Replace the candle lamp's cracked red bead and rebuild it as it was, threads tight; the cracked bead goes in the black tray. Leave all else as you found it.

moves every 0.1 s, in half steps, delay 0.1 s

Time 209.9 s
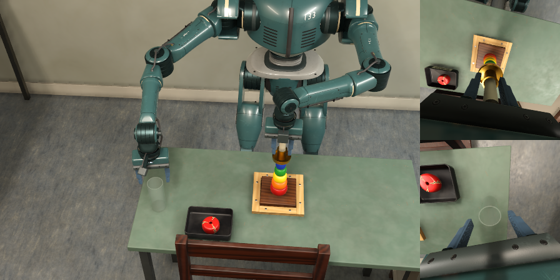C546 R444831529500600500400500493077e450769604 L547813540500600500600500496038e616758568

L500500500500386500500
L500500500500386500500
L500500500498386500500
L500500500498386500500
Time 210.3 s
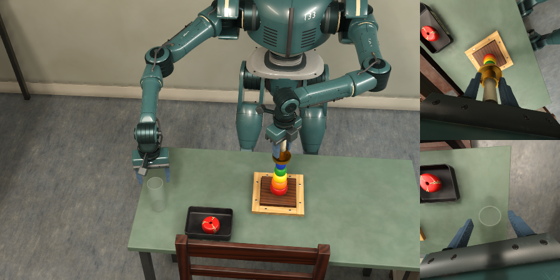C546 R444832529500600500400500493077e450769604 L546813540500600501561500579038e616759568

L500500500500386500500
L500500500500386502500
L500500500498386502500
L500500500498386500500
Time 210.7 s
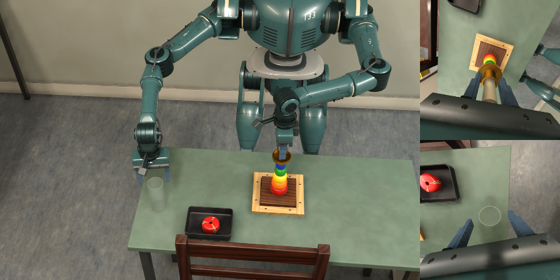C546 R444832529500600500400500493077e450769604 L547813540499600500483500598038e616759568

L500500500500388500500
L500500500500388500500
L500500500500386500500
L500500500498386500500
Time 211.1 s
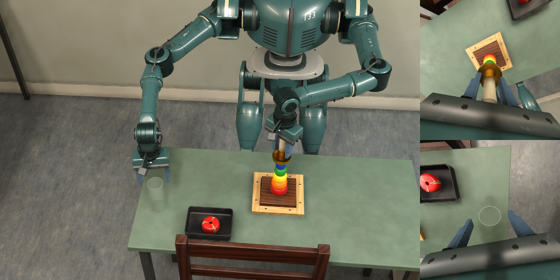C546 R444832529500600500400500493077e450769604 L547813540500600500416500554038e616759568

L500500500498386500500
L500500500500386500500
L500500500500386502500
L500500500500386502500
